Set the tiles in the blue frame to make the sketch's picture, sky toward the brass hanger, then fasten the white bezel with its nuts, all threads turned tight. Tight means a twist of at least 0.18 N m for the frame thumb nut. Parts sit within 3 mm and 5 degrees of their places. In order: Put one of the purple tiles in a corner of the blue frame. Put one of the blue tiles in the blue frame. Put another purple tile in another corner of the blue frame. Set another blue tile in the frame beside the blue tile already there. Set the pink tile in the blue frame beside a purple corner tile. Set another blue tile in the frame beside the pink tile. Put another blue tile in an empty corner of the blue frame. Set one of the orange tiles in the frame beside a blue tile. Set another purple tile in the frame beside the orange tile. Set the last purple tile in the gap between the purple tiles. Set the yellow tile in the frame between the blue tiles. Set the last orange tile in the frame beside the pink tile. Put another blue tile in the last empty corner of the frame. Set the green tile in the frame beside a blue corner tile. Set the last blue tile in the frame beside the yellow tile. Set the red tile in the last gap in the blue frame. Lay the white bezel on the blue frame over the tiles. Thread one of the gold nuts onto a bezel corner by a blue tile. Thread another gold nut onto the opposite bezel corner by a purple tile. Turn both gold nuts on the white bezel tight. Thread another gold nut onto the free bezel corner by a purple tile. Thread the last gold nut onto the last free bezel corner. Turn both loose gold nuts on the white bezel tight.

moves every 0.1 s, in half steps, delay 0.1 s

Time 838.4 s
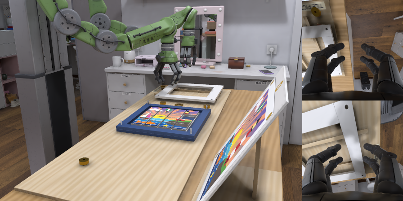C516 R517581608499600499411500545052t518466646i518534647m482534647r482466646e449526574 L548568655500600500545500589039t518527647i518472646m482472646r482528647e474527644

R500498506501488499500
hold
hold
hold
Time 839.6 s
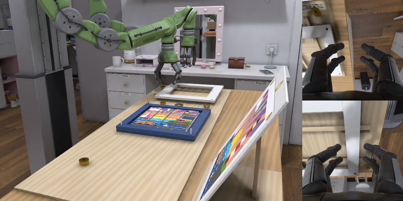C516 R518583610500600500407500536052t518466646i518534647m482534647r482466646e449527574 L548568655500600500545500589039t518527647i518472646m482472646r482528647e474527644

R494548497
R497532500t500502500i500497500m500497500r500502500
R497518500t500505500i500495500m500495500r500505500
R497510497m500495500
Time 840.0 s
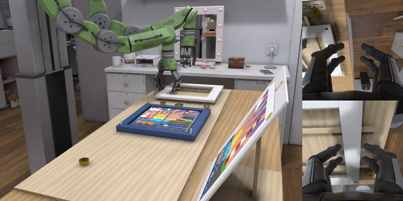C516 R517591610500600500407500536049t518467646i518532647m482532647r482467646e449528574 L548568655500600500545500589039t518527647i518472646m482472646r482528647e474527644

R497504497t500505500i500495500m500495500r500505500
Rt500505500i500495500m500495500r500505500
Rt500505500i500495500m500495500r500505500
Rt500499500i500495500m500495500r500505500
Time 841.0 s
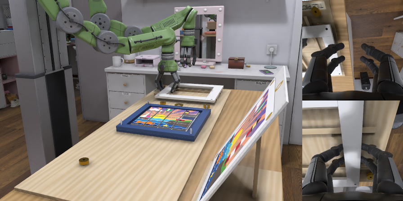C516 R517592610500600500407501536034t518474646i518525646m482525646r482474646e448529574 L548568655500600500545500589039t518527647i518472646m482472646r482528647e474527644

R497482500t500523491
R496474499
R496468499
R497462497
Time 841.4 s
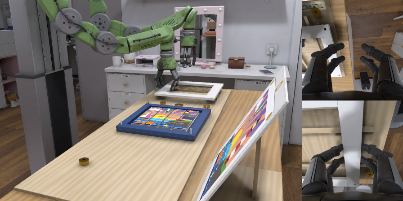C516 R517588610502600499407502536034t518474646i518525646m482525646r482474646e447529573 L548568655500600500545500589039t518527647i518472646m482472646r482528647e474527644

R493462485
R485468463
R475482434
R465492410
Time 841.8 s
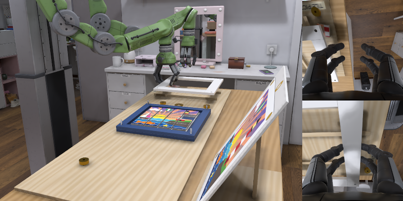C516 R515582603503600500407503536034t518474646i518525646m482525646r482474646e444531569 L548568655500600500545500589039t518527647i518472646m482472646r482528647e474527644

R458498392
R455498386
R455498383
R455498383
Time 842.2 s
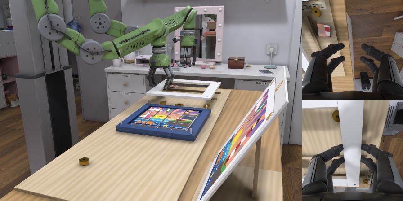C516 R506581580503600500407503536034t518474646i518525646m482525646r482474646e433538557 L548568655500600500545500589039t518527647i518472646m482472646r482528647e474527644

R455500383
R456500385
R456498385
R455498383
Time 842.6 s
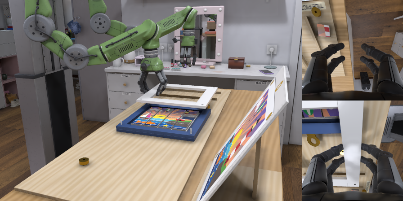C516 R497581556503600500407503536034t518474646i518525646m482525646r482474646e422541548 L548568655500600500545500589039t518527647i518472646m482472646r482528647e474527644

R453500382
R455500383
R455498383
R455498383
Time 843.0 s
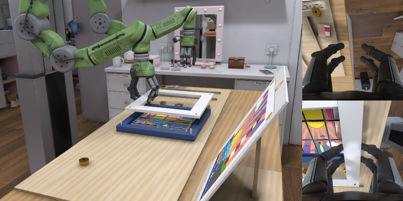C516 R488581531503600500407502536034t518474646i518525646m482525646r482474646e413541543 L548568655500600500545500589039t518527647i518472646m482472646r482528647e474527644

R455498383
R455498383
R455498383
R455498383
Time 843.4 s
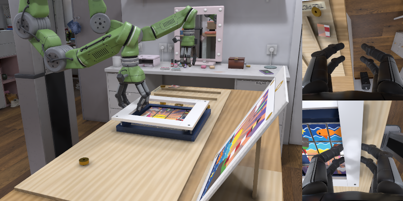C516 R479581507503600500407502536034t518474646i518525646m482525646r482474646e411540540 L548568655500600500545500589039t518527647i518472646m482472646r482528647e474527644

R455498383
R455498386
R456500390
R460500397
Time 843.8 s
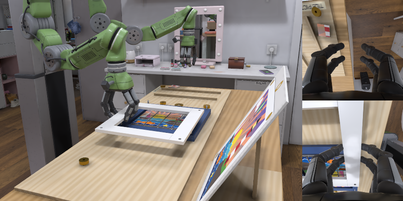C516 R470582483503600500407502536034t518474646i518525646m482525646r482474646e413538533 L548568655500600500545500589039t518527647i518472646m482472646r482528647e474527644

R469500423
R480498449
R488498475
hold
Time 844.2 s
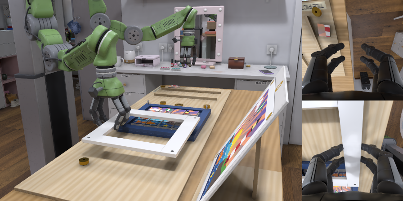C516 R466582471502600500407502536034t518474646i518525646m482525646r482474646e414537527 L548568655500600500545500589039t518527647i518472646m482472646r482528647e474527644

Rt500524491i500468487m500468487
hold
R499496501497502497500
Re499482504
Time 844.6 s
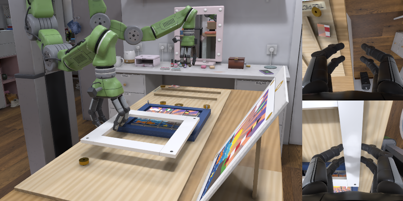C516 R466582471503600499407503536034t518474646i518525646m482525646r482474646e414537528 L548568655500600500545500589039t518527647i518472646m482472646r482528647e474527644

Re500482503
Re501484501
L496500504500514500500t500503500i500498500m500498500r500502500
L490504510500540500500
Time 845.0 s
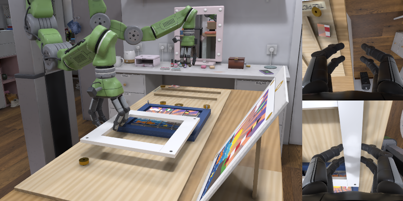C516 R466582471503600499407503537034t518474646i518525646m482525646r482474646e414536528 L548568655500600500548500588039t518528647i518472646m482472646r482528647e474527644

L480512520500570500500i500498500m500498500
L469520532500592500500
L462526542500606500500
L458528546500610500500
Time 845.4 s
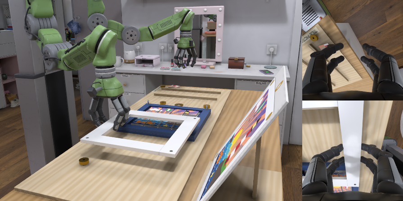C516 R466582471503600499407503537034t518474646i518525646m482525646r482474646e414536528 L542572661500600500590500543044t518530647i518470646m482470646r482530647e469527646

L458528546500610500500
L461526543500610500500
L467522534500600500500
L476516524500584500500
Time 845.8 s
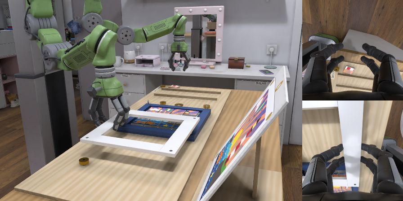C516 R466582471503600499407503537034t518474646i518525646m482525646r482474646e414536528 L535578670500600500594500467044t518530647i518470646m482470646r482530647e462527647

L486508514500558500500
L493502507
L496500501500506500500
hold
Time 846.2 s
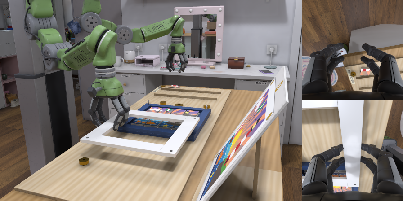C516 R466582471503600499407503537034t518474646i518525646m482525646r482474646e414536528 L533579671500600500582500443044t518530647i518470646m482470646r482530647e460527648

hold
B501496500
B503486500
B506472500
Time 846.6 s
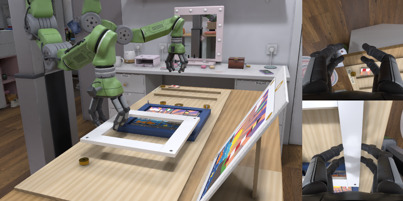C516 R466581470503600498407503537034t518474646i518525646m482525646r482474646e413536526 L533580670500600499582500443044t518530647i518470646m482470646r482530647e460527645

B508459500
B510450500
B512446501
B512447501
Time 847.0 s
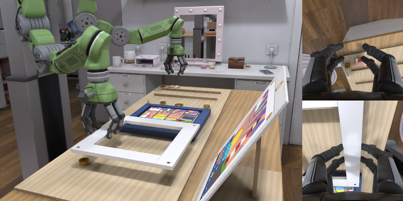C516 R462582449503600499407503537034t518474646i518525646m482525646r482474646e410536505 L529579649500600500582500443044t518530647i518470646m482470646r482530647e457527625

B510454500
B507465500
B504479500
hold
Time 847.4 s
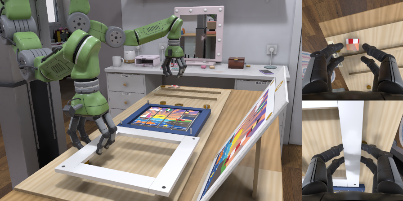C516 R460583432503600499407503537034t518474646i518525646m482525646r482474646e408536490 L526579633500600500583500444044t518530647i518470646m482470646r482530647e454527610

hold
hold
hold
hold
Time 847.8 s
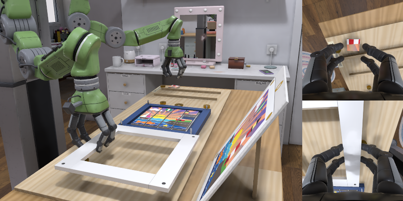C516 R460582434503600498407503536034t518474646i518525646m482525646r482474646e408536490 L527579635500600499583500444044t518530647i518470646m482470646r482530647e454527610

hold
hold
hold
hold
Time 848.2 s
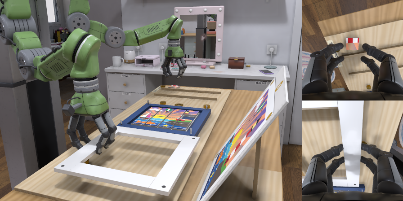C516 R460582433503600499407503537034t518474646i518525646m482525646r482474646e408536490 L527579633500600500582500443044t518530647i518470646m482470646r482530647e454527610

hold
L499524504
Rr500534484 L500546503
L499550501
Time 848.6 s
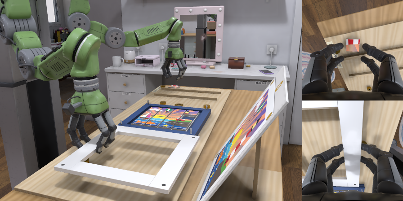C516 R460582434503600499407503536034t518474646i518525646m482525646r482474646e408536490 L527584634499600500583500443044t518530647i518470646m482470646r482530647e454529610

L499538501
L497530500
L497522500t500497500i500502500m500503500r500497500
L499512501t500495500i500505500m500505500r500495500
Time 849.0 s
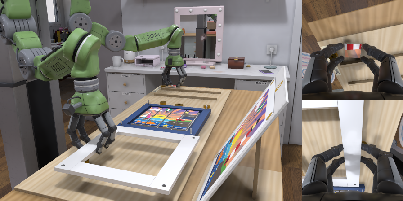C516 R460582433503600499407503536034t518474646i518525646m482525646r482474646e408536490 L527591634499600500583500444043t518530647i518470646m482471646r482530647e454532610

hold
Lt500500501i500505500m500505500r500499500
Lt500494499i500509498m500509498r500491498
Lt500494498i500508498
Lt500492498i500508498m500508498r500490498
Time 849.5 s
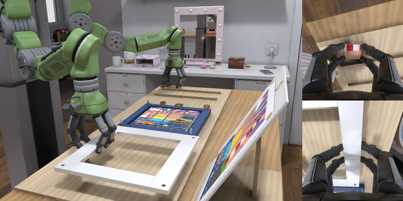C516 R460582433503600499407503536034t518474646i518525646m482525646r482474646e408536490 L527591634500600500583500444034t518526647i518475646m482476646r482525646e454532610

L497504500t500494498i500508498m500508498r500491498
L497502500t500495499i500509498m500509498r500490498
L497496500t500495499i500510497m500511497r500488497
L497488500t500494498i500512496m500512496r500487496
L499472501t500493498i500513496m500513496r500485496
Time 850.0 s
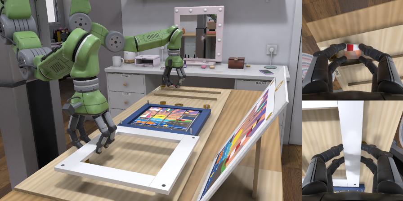C516 R460582433503600499407503536034t518474646i518525646m482525646r482474646e408536490 L527591634500600500583500444028t518521646i518477646m482477646r482524646e454531610

L497460497500498500500t500492497i500514496m500515495r500484495
L498458482500486500500t500491497i500516495m500516495r500483494
L499464458500474500500t500490496i500517494m500517494r500481493
L500468422500462500500t500489496i500518494m500518493r500480493
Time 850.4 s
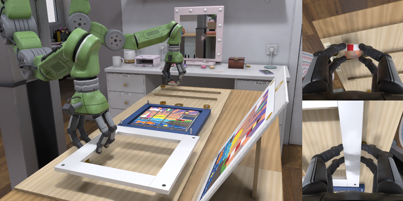C516 R460582434503600499407503536034t518474646i518525646m482525646r482474646e408536490 L527583632500600500586500449028t518521646i518477646m482477646r482524646e453529608

L501470390500452500500t500488496i500519493m500520493r500479492
L501480370500448500500t500487495i500521492m500521492r500477491
L502492363499446501500m500522492
L502500360499446501500
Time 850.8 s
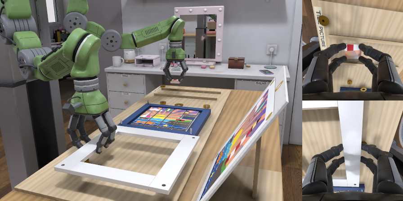C516 R460582433503600499407503536034t518474646i518525646m482525646r482474646e408536490 L528579608500600501598500481028t518521646i518477646m482477646r482524646e452531601

L502498360497446500500m500521492
L501500359497448500500
L501498359497448500500
L502498360497448500500
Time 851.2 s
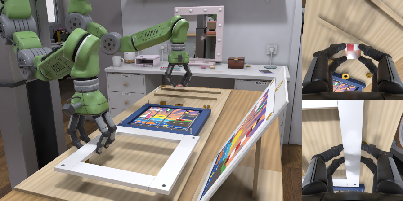C516 R460582433503600499407503536034t518474646i518525646m482525646r482474646e408536490 L528579578500600501598500520028t518521646i518477646m482477646r482524646e456533593

L502498360499446499500
L502498360499446499500
L502498360497448500500
L502498360497448500500
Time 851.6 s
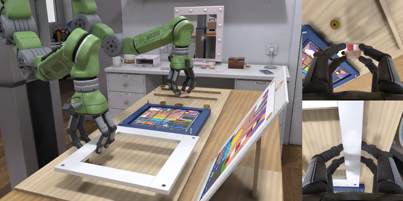C516 R460582433503600499407503536034t518474646i518525646m482525646r482474646e408536490 L529579548500600501583499556028t518521646i518477646m482477646r482524646e463532580

L502500360497446500500
L502510366499446499500
L503522377497448497500
L502522407497456497500
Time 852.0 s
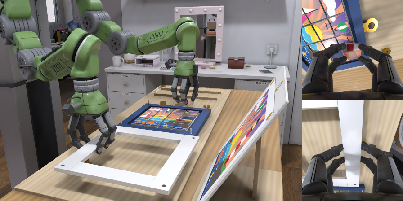C516 R460582433503600499407503536034t518474646i518525646m482525646r482474646e408536490 L530581519499600502555499583028t518521646i518477646m482477646r482524646e471527564

L501514442496466499500
L500504475496480499500
Li500520493r500478492
hold
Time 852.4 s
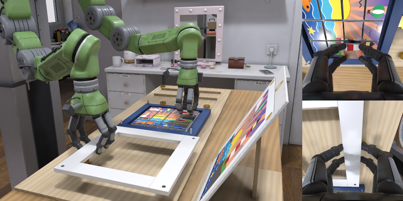C516 R460582433503600499407503536034t518474646i518525646m482525646r482474646e407536490 L530584507499600501536500593028t518521646i518477646m482477646r482524646e473524559

hold
Rt500524490i500469487m500469488
L499500501
L497502503
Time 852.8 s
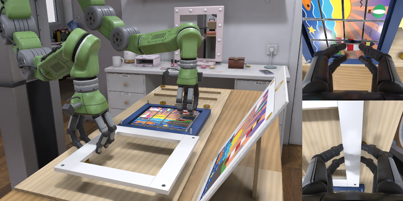C516 R460582433503600499407503536034t518474646i518525646m482525646r482474646e408536490 L530584508500600500536500593028t518521646i518478646m482477646r482524646e473524559

L497504506t500488496i500519493m500520493r500479492
L499508507
L499514504
L499518504
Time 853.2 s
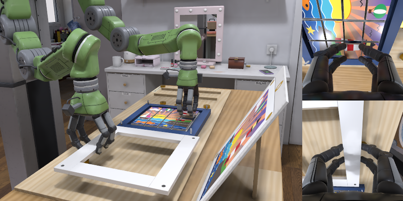C516 R460582433503600499407503536034t518474646i518525646m482525646r482474646e408536490 L530585508500600500537500593028t518521646i518478646m482478646r482524646e472525560

L497516503
L499510501t500490496i500516494m500517493r500481493
Lt500496499i500508498m500509497r500490497
Lt500504500i500498500m500499500r500500499
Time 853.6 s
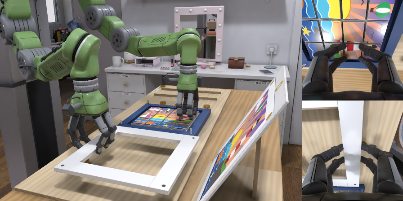C516 R460582433503600499407503536034t518474646i518525646m482525646r482474646e408536490 L530588508500600500536500593028t518521646i518478646m482477646r482524646e472525560

L499502504500500500500t500506501i500495501m500495501r500504501
L499494504t500507501i500494501m500494501
L499482504t500504501i500494501m500493501r500504501
L500472514500494500500t500504501
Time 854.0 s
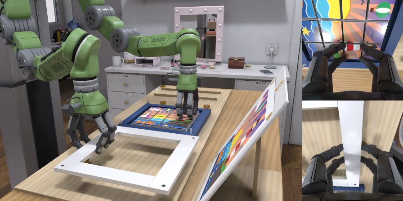C516 R460582433503600499407503536034t518474646i518525646m482525646r482474646e408536490 L530588508500600500536500593037t518526646i518474647m482474647r482527647e472525560

L500468531500486500500t500501500i500499500m500499500r500501500
L505468561500478500500t500499500m500501500
L508468595500472500500t500499500i500501500r500499500
L511476620501468501500
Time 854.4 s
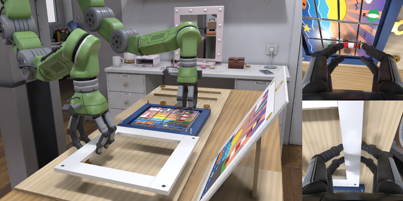C516 R460582433503600499407503536034t518474646i518525646m482525646r482474646e408536490 L531581516501600500525500597040t518528647i518472647m482472647r482528647e470529567

L513488633501466501500
L515496637501466501500
L515500637501466501500
L516500636501466501500
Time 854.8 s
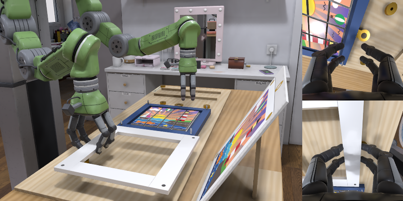C516 R460582433503600499407503536034t518474646i518525646m482525646r482474646e408536490 L534579544501600499501501600039t518527647i518472647m482472647r482527647e467535581

L513500630501466501500
L511500609501468501500
L508500578503474500500
L503500545503482500500
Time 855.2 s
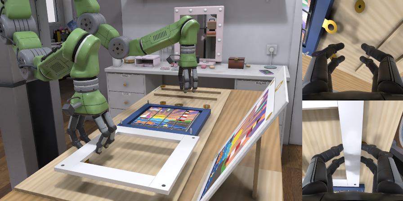C516 R460582433503600499407503536034t518474646i518525646m482525646r482474646e408536490 L537579568500600499477501597039t518527647i518472647m482472647r482527647e465537590

L500500520
hold
hold
hold
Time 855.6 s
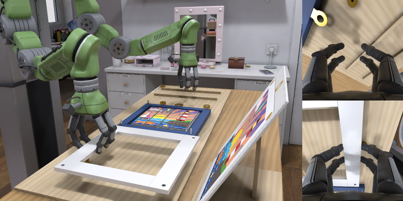C516 R460582433503600499407503536034t518474646i518525646m482525646r482474646e408536490 L537579572500600500472500596039t518527647i518472647m482472647r482527647e465537591

R503496517
R508494535
R515494565
R521496587
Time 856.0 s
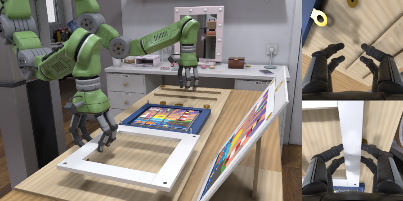C516 R461582438503600499407503537034t518474646i518525646m482525646r482474646e406537494 L537579572500600500472500596039t518527647i518472647m482472647r482527647e465537591

R528498603
R531498608
R530496610
R528498611
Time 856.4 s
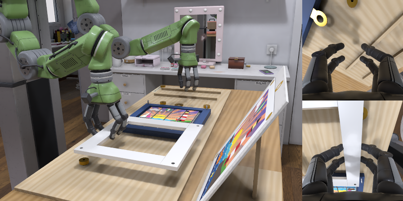C516 R467582460503600498407503536034t518474646i518525646m482525646r482474646e402539502 L537579572500600500472500596039t518527647i518472647m482472647r482527647e465537591

R530498610
R530498610
R530498610
R530498610
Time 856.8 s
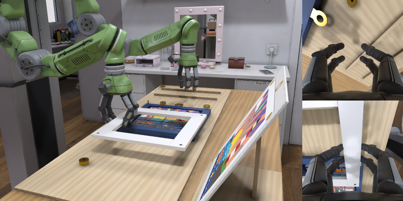C516 R474582483502600498407503536034t518474646i518525646m482525646r482474646e401540506 L537579572500600500472500596039t518527647i518472647m482472647r482527647e465537591

R530498610500500497500
R531500608
R530502604
R527506596
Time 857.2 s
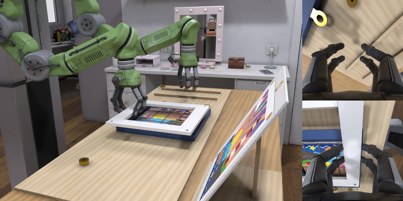C516 R481582506503600497407503536034t518474646i518525646m482525646r482474646e405541509 L537579572500600500472500596039t518527647i518472647m482472647r482527647e465537591

R519504575
R512502548
R505500521
R500498506
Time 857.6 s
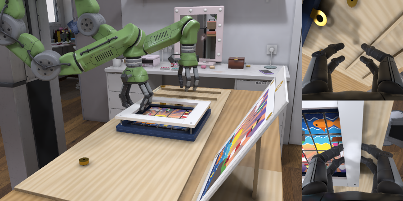C516 R484584520503600497407503536034t518474646i518525646m482525646r482474646e409542511 L538579572500600500472500596039t518527647i518472647m482472647r482527647e465537591

hold
hold
R497500497501500496500
R496504496
